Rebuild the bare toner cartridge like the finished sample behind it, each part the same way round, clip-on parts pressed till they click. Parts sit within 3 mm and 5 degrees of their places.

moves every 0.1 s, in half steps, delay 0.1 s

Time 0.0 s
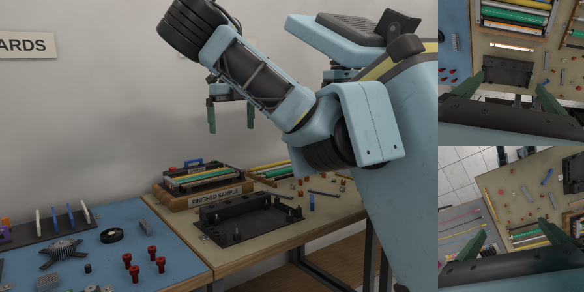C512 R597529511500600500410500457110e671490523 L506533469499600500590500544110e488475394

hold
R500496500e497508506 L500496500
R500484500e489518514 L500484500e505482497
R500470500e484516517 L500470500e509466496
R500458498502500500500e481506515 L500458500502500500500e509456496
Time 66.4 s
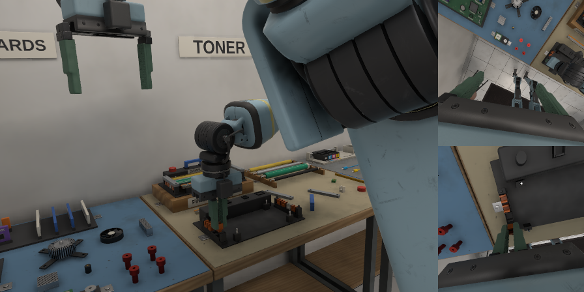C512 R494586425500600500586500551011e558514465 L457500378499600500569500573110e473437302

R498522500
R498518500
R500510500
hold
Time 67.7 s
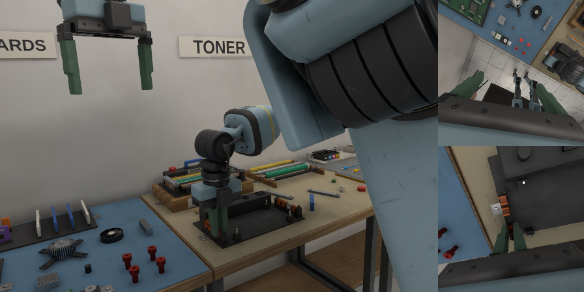C512 R494590425500600500586500551011e558517464 L457500378500600500569500573110e473437303

hold
hold
R500504500500500500515
hold
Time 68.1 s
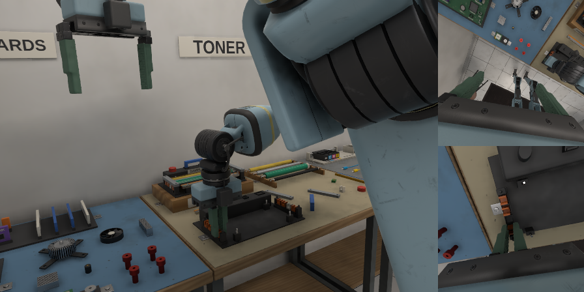C512 R494590425500600500586500551011e558517464 L457500378499600500569500573110e473437302

hold
hold
R500496500
R500484500
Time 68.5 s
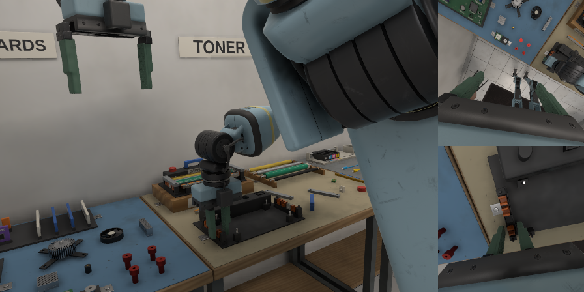C512 R494591425500600500586500551026e558517464 L457500378499600500569500573110e473437302

R504472503e500478508
R521466516
R545468533
R570478550
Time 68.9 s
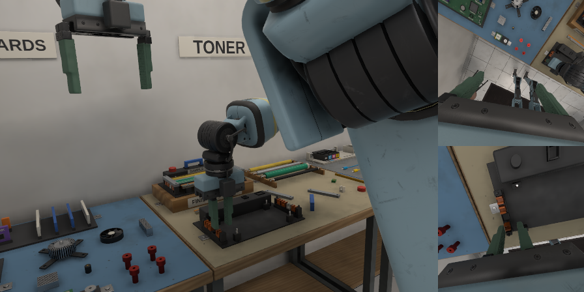C512 R497584428500600501586500551026e560513467 L457500377500600500569500573110e473437302

R586484563500502500500
R595490569
R597494569500502498500
R595498569500504498500e600484552
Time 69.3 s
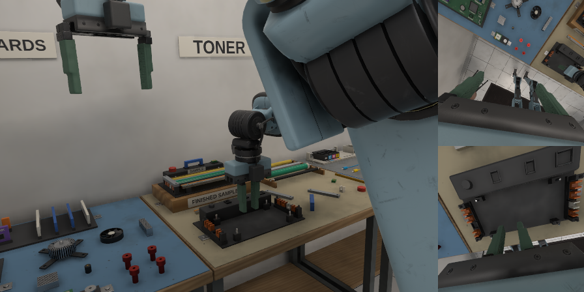C512 R516581441500600500587500550026e577510481 L457500378500600500569500573110e473437302

R595500569e604482542
R595500569500502500500e609486535
R595500567500502500500e613486526
R597504567498504498500e615488516
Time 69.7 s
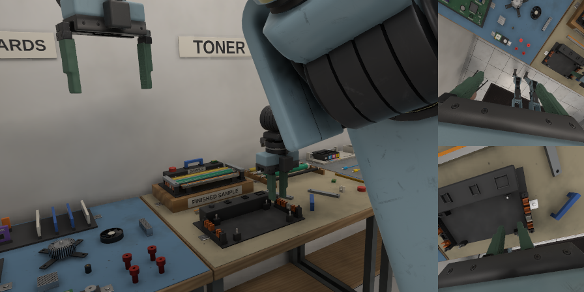C512 R538581456499600500588500548026e600507490 L457500378500600500569500573110e473437302

R593500569e615488506
R595504567500502498500e615490497
R595506569500504498500e612486491
R595506569e609484482
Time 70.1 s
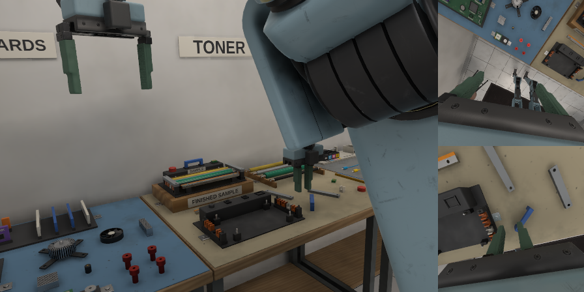C512 R559581471500600500589500546026e626504492 L457500378500600500569500573110e473437302

R595508569500502500500e603484475
R595510569500502500500
R593512567500504500500
R584512561
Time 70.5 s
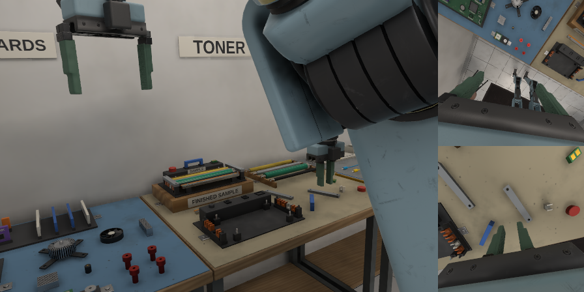C512 R580583486500600499590500544026e649501486 L457500378500600500569500573110e473437302

R572516552
R553518541
R538518527
R521516516
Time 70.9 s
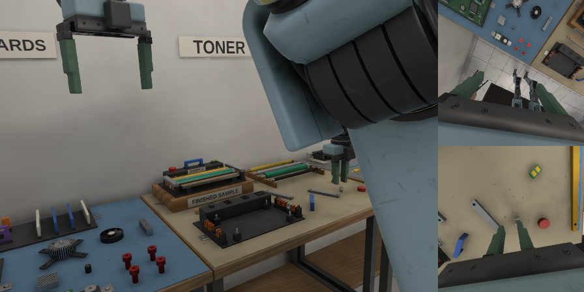C512 R594587496500600499590500543026e662500480 L457500378499600500569500573110e473437302

R509512506
R502506500
hold
hold
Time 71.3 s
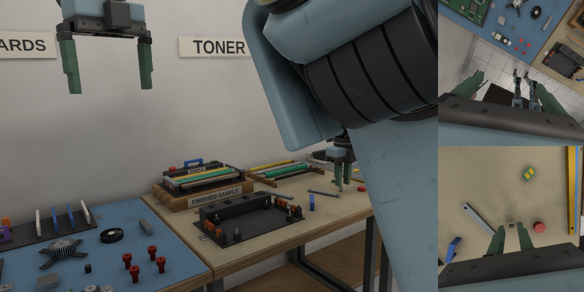C512 R597589497500600500590500543026e663500479 L457500378499600500569500573110e473437302

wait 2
R500512502500502500500
R500522502
R500520500500502498500
R502514500
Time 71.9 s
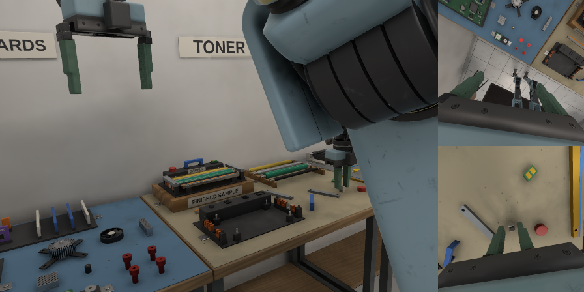C512 R597592498500600500591500542026e662501480 L457500378499600500569500573110e473437302

hold
hold
hold
R500500500500500500474
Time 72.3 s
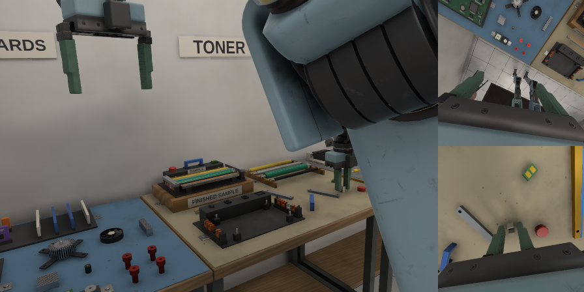C512 R597593498501600500591499542026e661501480 L457500378499600500569500573110e473437302

hold
hold
hold
R498492500
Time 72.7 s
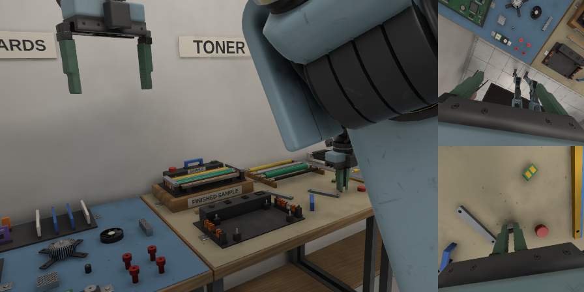C512 R597593498501600500591499542011e661501480 L457500378499600500569500573110e473437302

R498480498
R486470489
R462468474
R436470459
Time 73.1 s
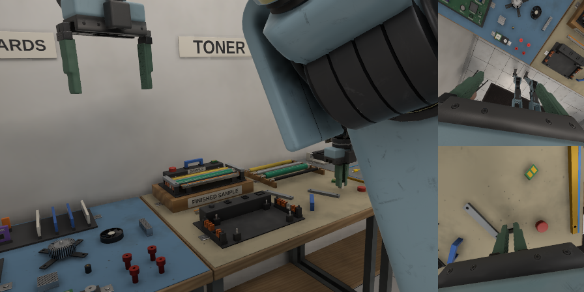C512 R594588496501600500591499542011e662501480 L457500378499600500569500573110e473437302

R419474446500498500500e441500532
R406478437
R404482437500498500500
R404488435500496502500
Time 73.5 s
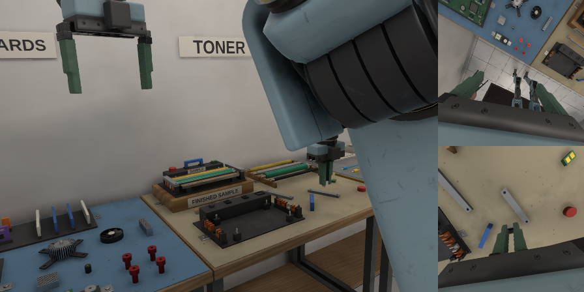C512 R576583484501600500590499543011e650501486 L457500378499600500569500573110e473437302

R402488435500496502500
R402490435500496500500e388508520
R402492435e384504513
R402494435500496500500
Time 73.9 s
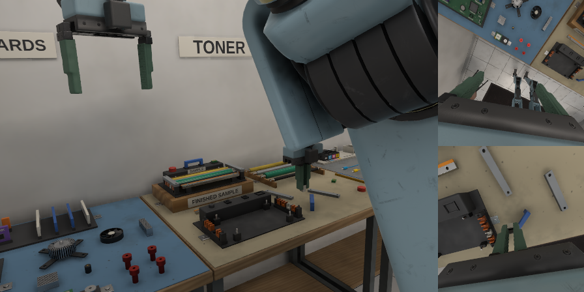C512 R554580470501600500589499546011e627504492 L457500378499600500569500573110e473437302

R402494435
R404496435500496502500
R404496437e391508475
R402498435500498502500e390506467
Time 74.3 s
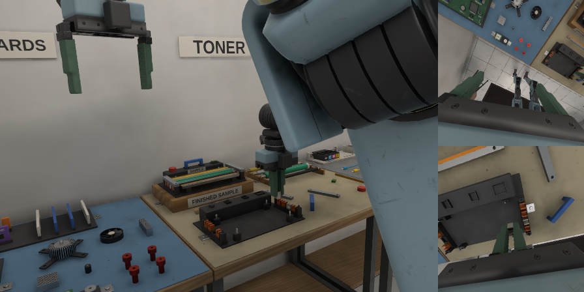C512 R533580456501600500588499548011e602506491 L457500378499600500569500573110e473437302

R402498435500498500500e392508457
R402502435500496500500e398510450
R402504435
R410506438500498502500
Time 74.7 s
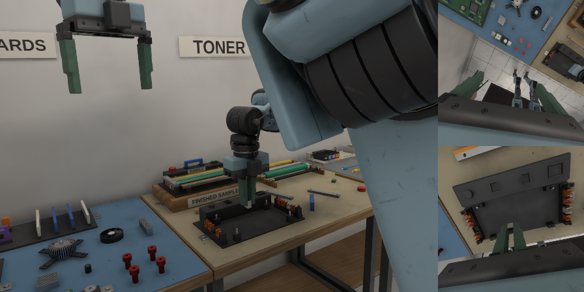C512 R511579442501600501587499550011e577508482 L457500378499600500569500573110e473437302

R421508446500498502500
R435512457
R453516471
R471516482
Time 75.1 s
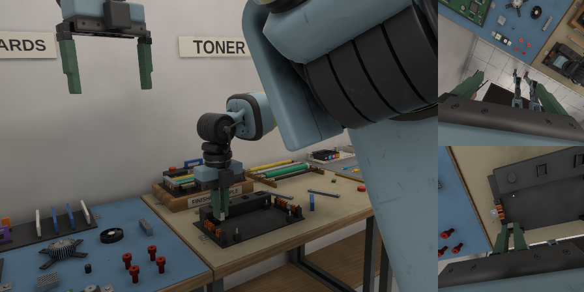C512 R494582431501600501586499551011e561511469 L457500378499600500569500573110e473437302

R489516494
R498512500
hold
hold
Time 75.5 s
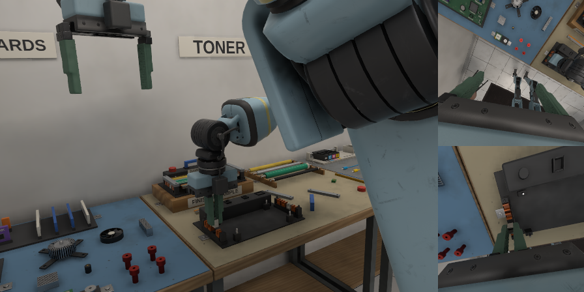C512 R492585429500600501586500551011e558513465 L457500378499600500569500573110e473437302

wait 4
R500502500
R500506500
R500514498
R500522498
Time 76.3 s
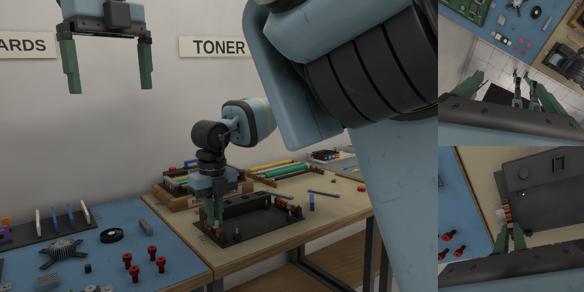C512 R492586429500600501586500551011e558513465 L457500378499600500569500573110e473437302

R500522500
R500518500
R500510500
hold
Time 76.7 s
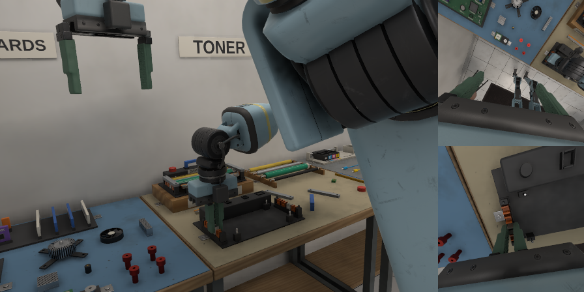C512 R492590429500600501586500551011e558516464 L457500378499600500569500573110e473437302

hold
R500510500
R500518500
R500520500
hold
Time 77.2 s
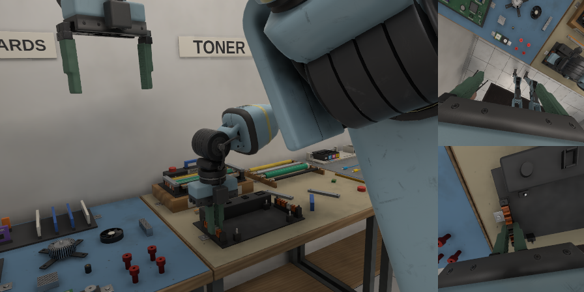C512 R492590429500600501586500551011e558516464 L457500378499600500569500573110e473437302

R500508500
R502502500
R500500500
hold
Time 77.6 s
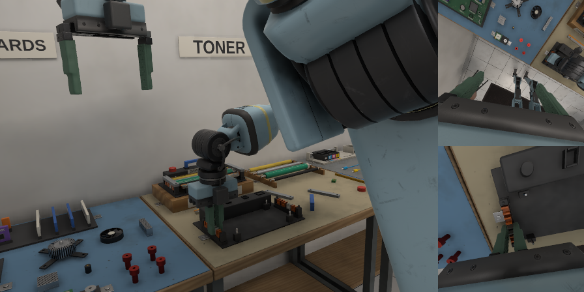C512 R492591429500600501586500551011e558516464 L457500378500600500569500573110e473437302

hold
hold
R500500500500500500518
hold
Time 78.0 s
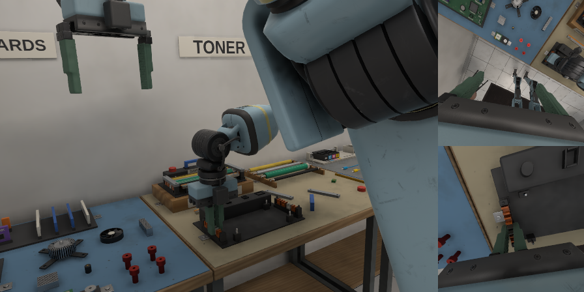C512 R492591429500600501586500551011e558516464 L457500378499600500569500573110e473437302

hold
hold
R500498500
R502486500
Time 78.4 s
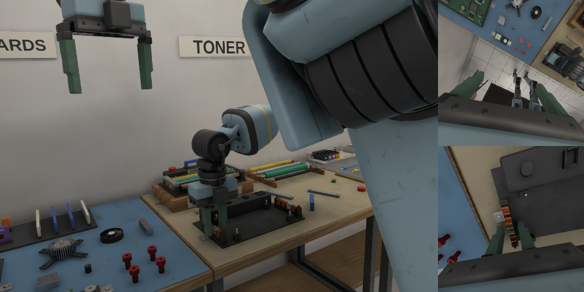C512 R492591429500600501586500551029e558516464 L457500378499600500569500573110e473437302

R506472503500498500500
R523462517500492500500
R545460533500482500500
R570464548500468500500
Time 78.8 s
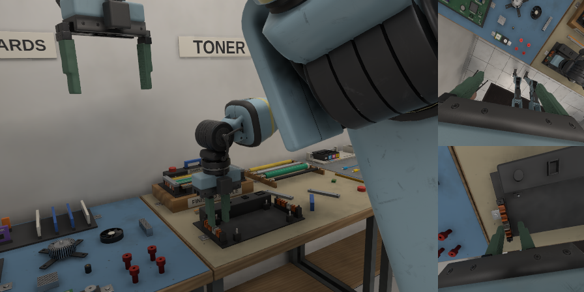C512 R495584432500600501584500554029e560513467 L457500377500600500569500573110e473437302

R588470560500454500500e582466571
R598476565500444500500e593466569
R598482565500438500500e599472559
R596490563500436498500e599478549
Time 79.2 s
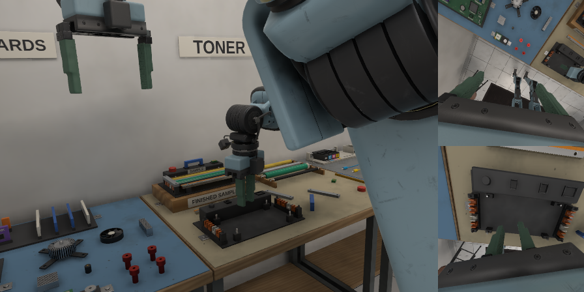C512 R515578444499600501559500581029e577506481 L457500378500600500569500573110e473437302

R590492562500434498500
R585494559500434498500
R581494554500434500500
R580498552500434498500
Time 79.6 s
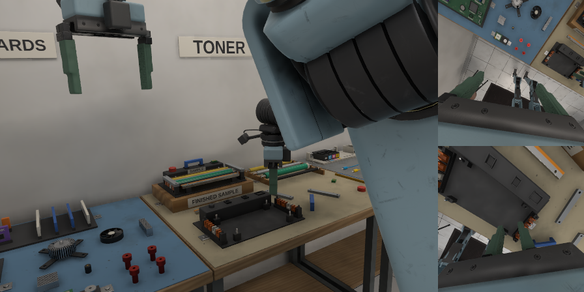C512 R534576457499600500513500599029e599502490 L457500378500600500569500573110e473437302

R580500552500434498500
R578500551500434500500e591480505
R578500549500432500500e590482499
R576500549500432498500
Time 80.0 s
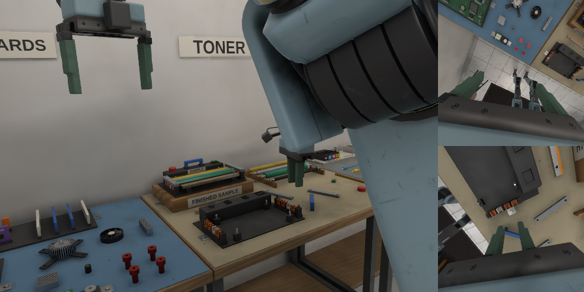C512 R552576469499600500463500593029e620499493 L457500378500600500569500573110e473437302

R576500551502434498500
R578504549500434498500
R580504552500432498500
R580504552500432500500
